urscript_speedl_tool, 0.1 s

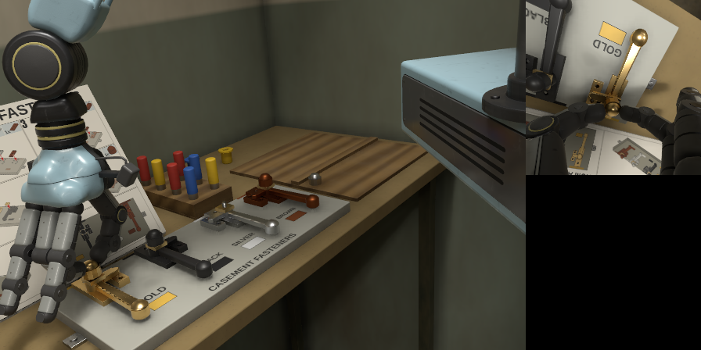R -280 340 608, -3 100 -7, -37 -7 -93, 19, tips 0 -23 158, 30 108 170, 0 19 160, -30 109 169. Base. Camera 401, -4 35 93, 99 11 0

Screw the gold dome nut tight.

speedl(in_tool([-0.003, -0.002, 0.000, -0.01, -0.14, 1.96]), a=5)
rq_move(248)
set_thumb([0.000, 0.000, 0.000])
set_index([0.000, -0.009, 0.011])
set_middle([0.000, 0.020, 0.011])
set_ring([0.000, 0.000, 0.000])
set_base([0.000, 0.000, 0.00])
